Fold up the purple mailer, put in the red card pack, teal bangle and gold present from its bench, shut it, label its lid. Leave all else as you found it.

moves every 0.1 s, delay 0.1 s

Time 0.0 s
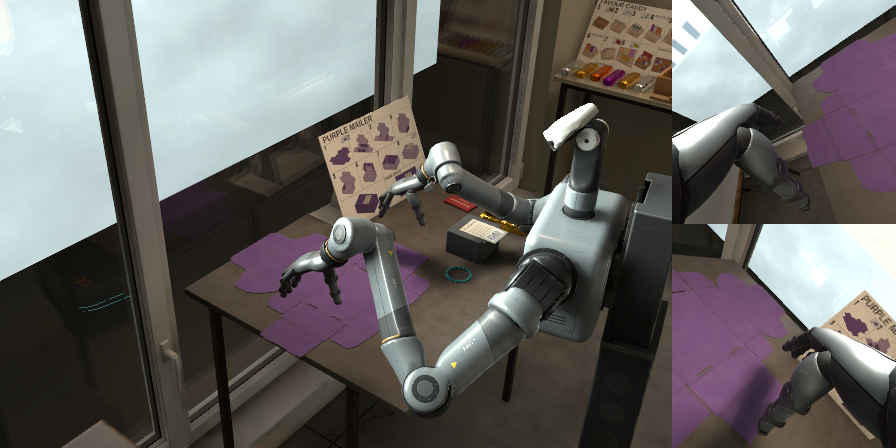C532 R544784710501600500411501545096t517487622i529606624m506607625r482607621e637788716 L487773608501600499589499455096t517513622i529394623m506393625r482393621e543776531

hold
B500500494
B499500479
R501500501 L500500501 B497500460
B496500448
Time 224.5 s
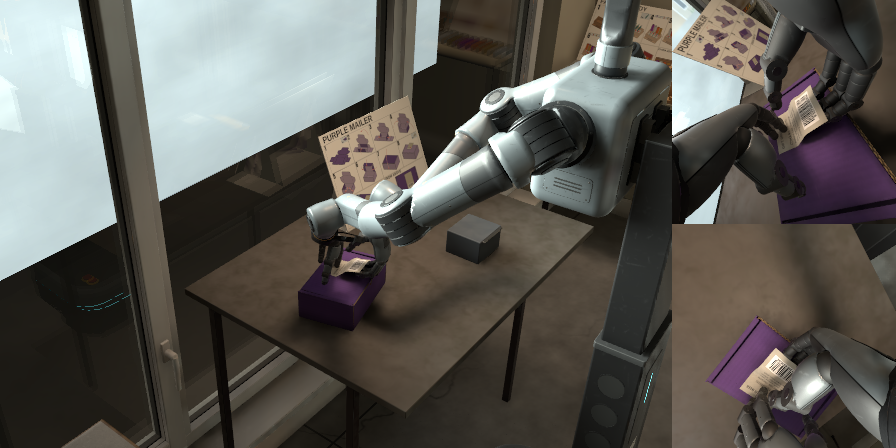C532 R513789665430564530559577475041t517518624i526576625m506576624r485576621e599695687 L496795661487599490478487403078t517500624i528406624m506407625r483407621e531702575

hold
R499501501
Li500498500
hold
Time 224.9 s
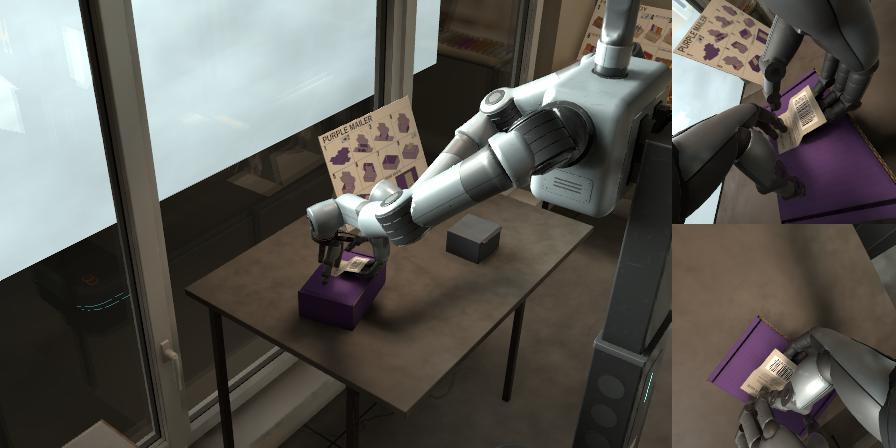C532 R513789665430564531559577475041t517518624i526576625m506576624r485576621e599695687 L496795661487599490478487403078t517500624i528406625m506407625r483407621e531702575

R501501500
R503500499e500496504
R504500499
R504500499
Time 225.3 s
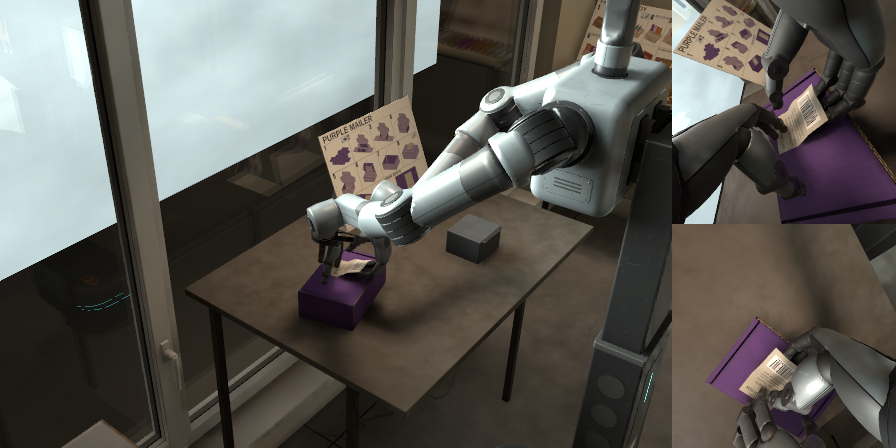C532 R514789665430564530559577475041t517518624i526575625m506576624r485576621e599695688 L496795661487599490478487403078t517500624i528406625m506407625r483407621e531702575

R499501501
hold
Li500498500
hold
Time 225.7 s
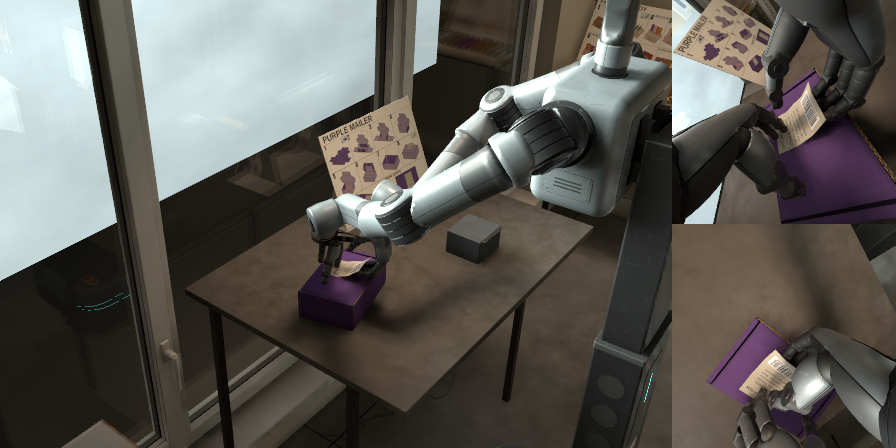C532 R514789665430564530559577475041t517518624i526575625m506576624r485576621e599694688 L496795661487599490478488403078t517500624i528406625m506407625r483407621e531702575

hold
Ri500501500
hold
R499501501500500501500t500496500i500504500m500503500r500504500
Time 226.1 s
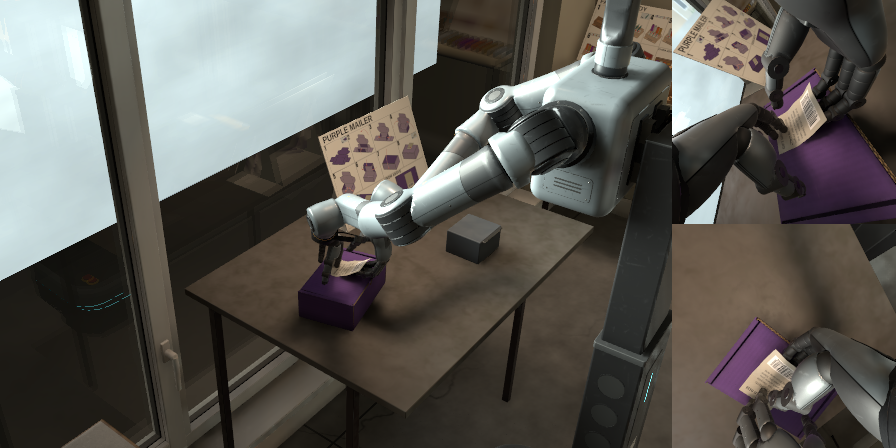C532 R514789665430564530559577475041t517518624i526576625m506576624r485576621e599694688 L496795661487599490478488403078t517500624i528406625m506407625r483407621e531702575

R499501501501501504500t500491500i501511500m500509500r499509500 Li500499499
R500500501503501506500t500489500i501514499m500511500r499511500
R501499501503500507500i501513499
R501498501503500508500i501509499m500504500
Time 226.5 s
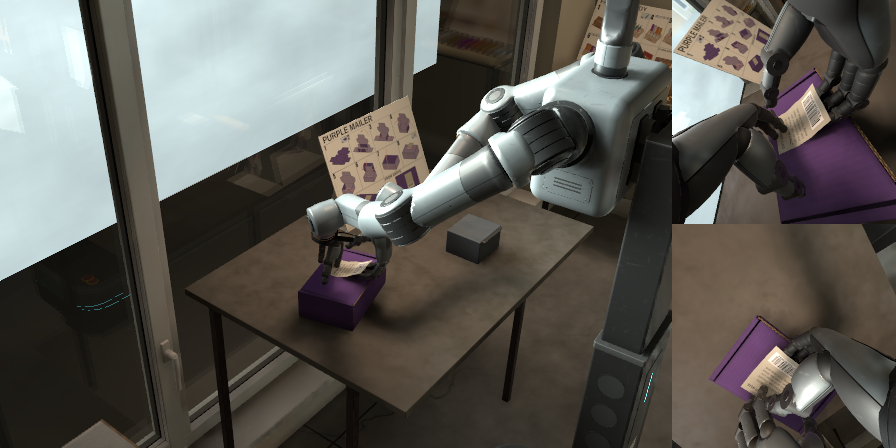C532 R513788665426559533554581476061t517509624i527586625m506586625r484585621e600695689 L496795661487599490478488403078t517500624i528406624m506407625r483407621e531702575

R501498501504500508500i500502500m500502500
R501498501504500508500i500496501 L500507499i500499501
R501498501504500508500
R501499501503500507500i500496500 Li500499501
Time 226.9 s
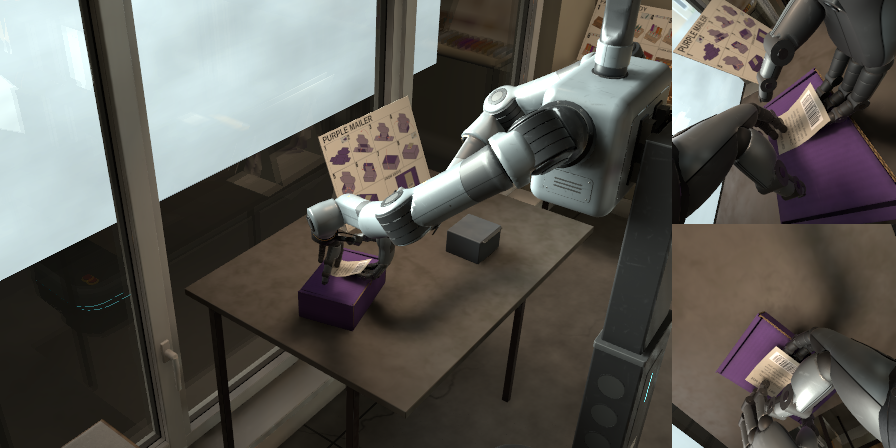C532 R514786665420548536543588480066t517506624i527590625m506588625r484587621e602696692 L496795661487599490478488403077t517500624i528407624m506406625r483407621e531702575

R500500501502500504500
R498499501i500499500
hold
Rm500499500
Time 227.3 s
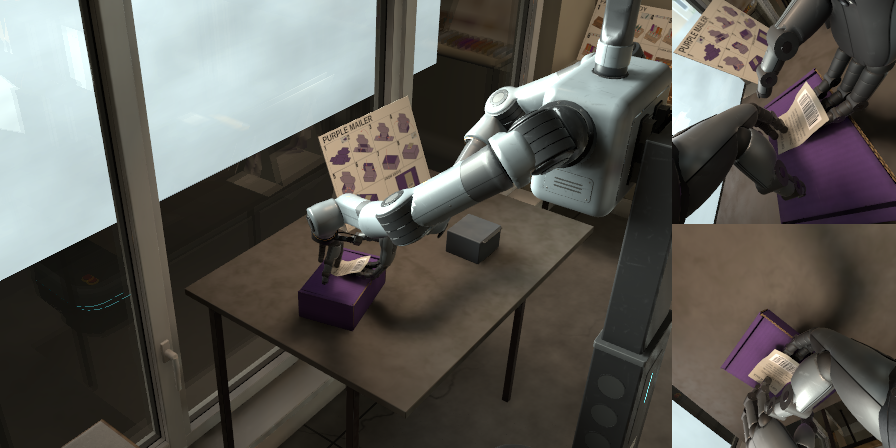C532 R514785665417542537538591483065t517506624i527588625m506588625r484587621e603697693 L496795661487599491478488403077t517500624i528407625m506406625r483407621e531702575

hold
Ri500499500 L500507498i500498499
hold
hold
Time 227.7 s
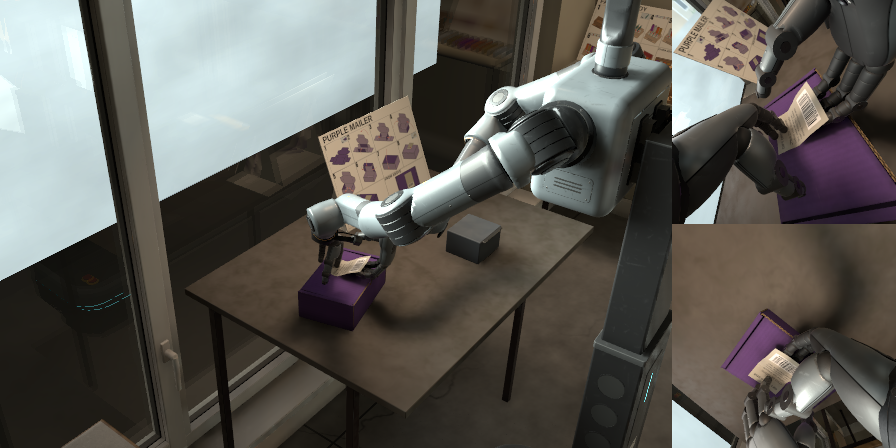C532 R514785665417542537539591483064t517506624i527587625m506587625r484587621e603697693 L496795661487599490478488403077t517500624i528407625m506406625r483407621e531702575

hold
hold
R500501500
hold
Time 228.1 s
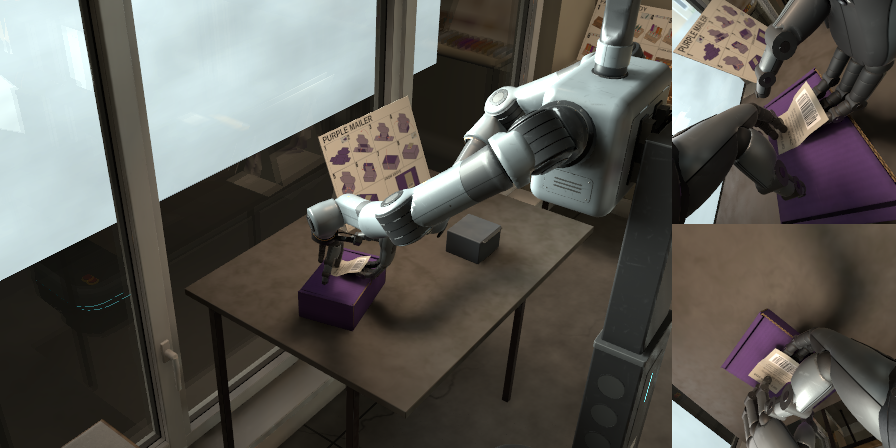C532 R514785665417542537539591483064t517506624i527587625m506587624r484587621e603697693 L496795661487599490478488403077t517500624i528407624m506406625r483407621e531702575

Li500498501
R499500500
hold
Li500498500
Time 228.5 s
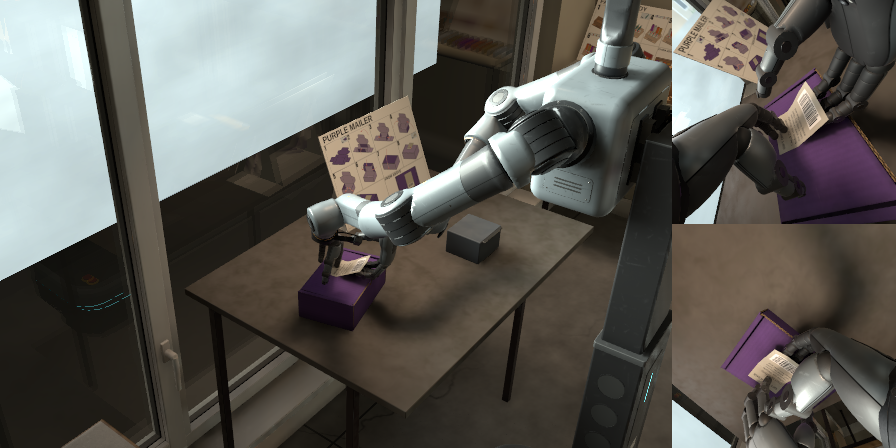C532 R514785665417542537539591483064t517506624i527587625m506587625r484587621e603697693 L496795661487599490478488403077t517500624i528407625m506406625r483407621e531702575

hold
R499501501
R501501500 Li500498499
R503501499
